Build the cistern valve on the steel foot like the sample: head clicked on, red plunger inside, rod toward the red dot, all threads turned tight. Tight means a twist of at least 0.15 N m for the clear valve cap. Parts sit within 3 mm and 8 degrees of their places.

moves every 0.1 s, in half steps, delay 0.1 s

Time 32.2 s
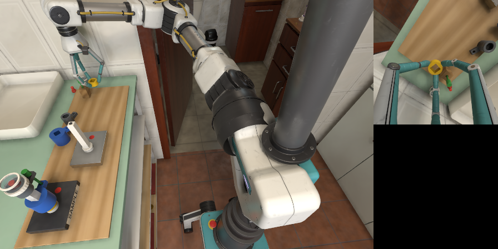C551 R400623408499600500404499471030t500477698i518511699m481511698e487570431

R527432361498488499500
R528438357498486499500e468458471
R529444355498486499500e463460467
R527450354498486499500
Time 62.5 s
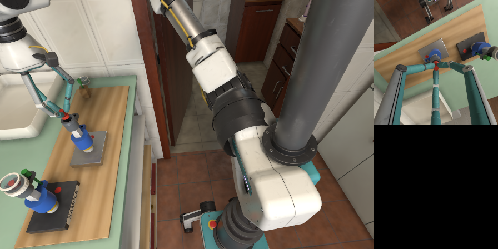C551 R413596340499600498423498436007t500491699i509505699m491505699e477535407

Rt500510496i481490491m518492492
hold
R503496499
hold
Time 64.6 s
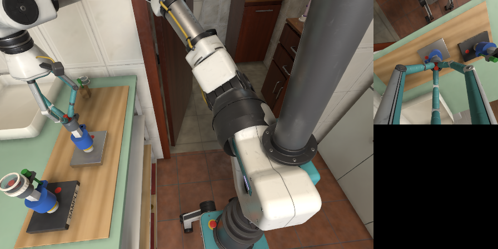C551 R412602341499600498423498436010t500490699i511506699m490506699e476537408

R503494499t500498500i501501500m498501500
R502478501t500495500i504503500m496502500
R500458506t500497500i502501500m498501500
R492452527501498503500t500492500i506503500m494503500
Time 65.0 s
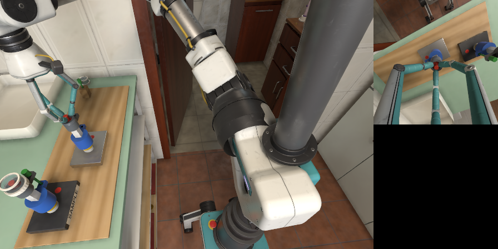C551 R412600341499600498423498436017t500486699i513508699m487508699e476537408

R481462555502496501500e508514518
R467484592502492501500i504502500e509534533
R456504622504486500500e508548541
R451520637506478500500e508552541
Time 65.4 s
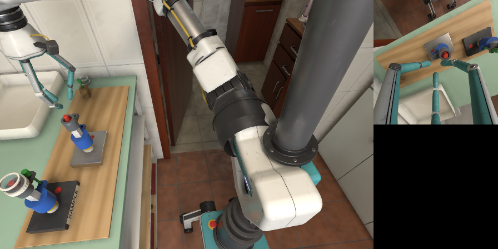C551 R407595355498600499426498433029t500479699i518510700m482510699e478540412

R449528641506474500500e503554537
R449536641507472498500
R449542641507472498500
R450546639509472499500
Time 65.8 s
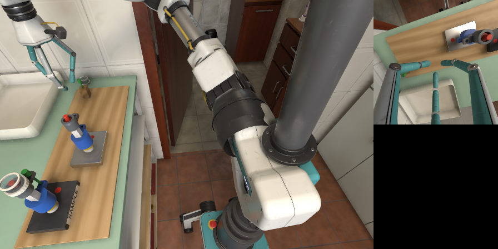C551 R399600377499600501436500423029t500479699i518510700m482510699e479547417

R451550635508472501500
R453556632506476500500
R455560624506480500500e484540509
R464558602504486500500
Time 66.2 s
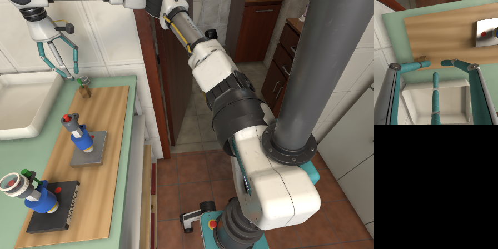C551 R388611404499600504450503413029t500479699i518510700m482510699e478555420

R477552573
R488532538
hold
hold
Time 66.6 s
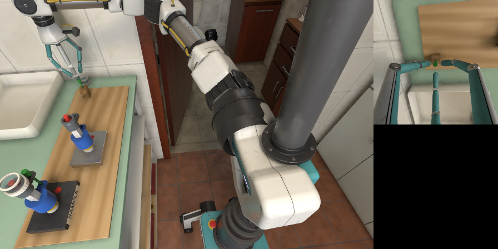C551 R385618414500600505453504412029t500479699i518510700m482510699e477558421

R503498497
hold
R503498497502498501500
R501506498504490500500
R501516498506480500500t500502500i498499500m502499500
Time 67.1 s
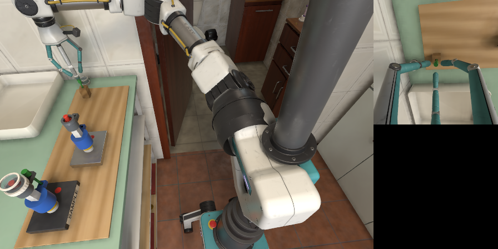C551 R385619414499600506453505412029t500479699i518510700m482510699e477558421

R500528500507478498500i495498499m504498499
R503532499504482500500t500506498i490494497m509495497
R503530499t500503500i498499500m502499500
R503524499i498499500m502499500
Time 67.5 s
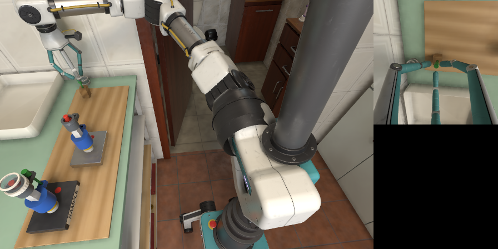C551 R385623414499600509464508407020t500482699i513508698m486508698e477559422

R503516499t500505499i494496498m507496498
Rt500499501i500500501m499501501
R503500497t500499501i504502502
Ri501501501m499501501
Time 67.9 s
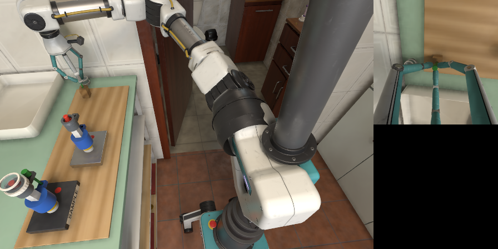C551 R384627414499600509465508407015t500484699i511506699m489506698e477561422

Rt500506498i492495497m508495497
Rt500512496i484491494m515491494
Rt500503501i502501501m498501501
Rt500501500i498499500m502499500
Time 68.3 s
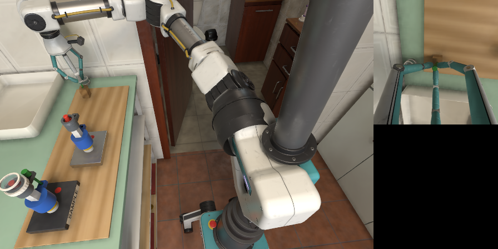C551 R385627414499600509465508407010t500487698i509505698m491505698e477561422

Rt500506498i491495497m509495497
Rt500511495i483490493m516490493
Ri485491493
Rm514492494
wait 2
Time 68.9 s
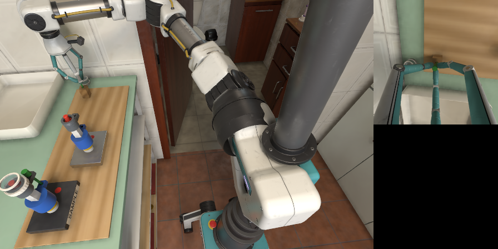C551 R385627414499600509465508407009t500488698i508505698m491505698e477561422

R503470499
R503442497
R504414495
R508402490e490470481
R516404470501496498500e494474483
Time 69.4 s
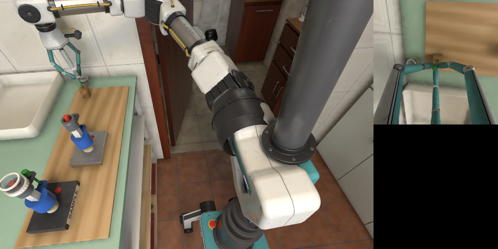C551 R385619414499600509465508407009t500488698i508505698m491505698e477558421

R523410445501494498500e497474484
R536418415503486499500e505468487
R546422394502478501500e509464488
R552430379502472501500e515448482
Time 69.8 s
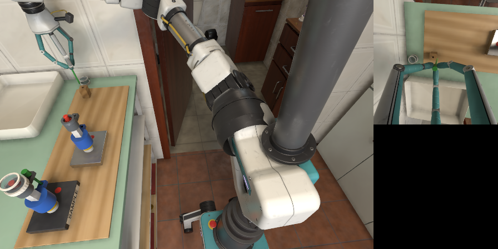C551 R388604406499600509469508405009t500488698i508505698m491505698e477552419

R557438372501470498500e515446478
R556446369501470498500e514436469
R558450368501470498500e510442467
R558456368501470498500
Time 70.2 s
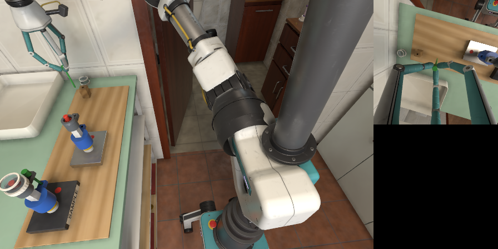C551 R396593385497599510485510402009t500488698i508505698m491505698e480543415

R559460366501470498500
R555470371501474498500
R552478379501480498500
R542492405501488498500
